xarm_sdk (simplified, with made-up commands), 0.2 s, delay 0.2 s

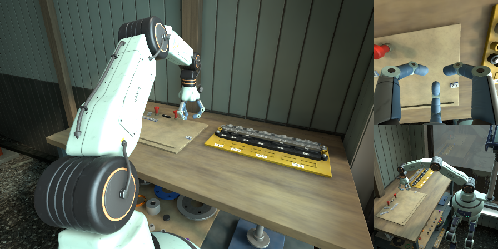R 102 -621 58, 0 0 -100, -77 63 0, 33, tips 0 -25 133, 21 12 133, -21 12 132. Base. Camera -310 171 414, 43 -81 -40, -88 -47 0
arm.set_servo_cartesian([102.3, -621.1, 57.7, 179.8, 0.2, -129.4])
arm.set_gripper_position(199)
arm.move_thumb(0.0, -25.0, 132.6)
arm.move_index(21.3, 12.0, 132.5)
arm.move_middle(-21.1, 12.5, 132.3)
base.move(0.0, 0.0, 0.0)

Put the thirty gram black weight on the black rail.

arm.set_servo_cartesian([103.5, -621.1, 57.5, 179.7, 0.1, -129.3])
arm.move_thumb(0.0, -24.9, 132.6)
arm.move_index(20.8, 11.9, 132.8)
arm.move_middle(-20.5, 12.0, 132.9)
base.move(102.8, 0.0, -0.1)
